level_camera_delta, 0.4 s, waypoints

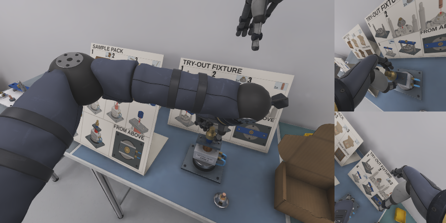R 205 120 439, 0 100 0, 6 0 100, 96, tips 15 -12 123, 21 106 124, 4 106 125, -13 107 122, -28 104 102. L 137 373 343, 0 100 0, 24 0 -97, 37, tips 14 -21 124, 24 -72 125, 6 -73 125, -10 -40 66, -21 -39 59. Base. Camera 531, 0 64 77, 100 0 0

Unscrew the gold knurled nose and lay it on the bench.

R500500500 L500500500500597499501t500500500i500500500m500500500r500500500l500500500 B500500500
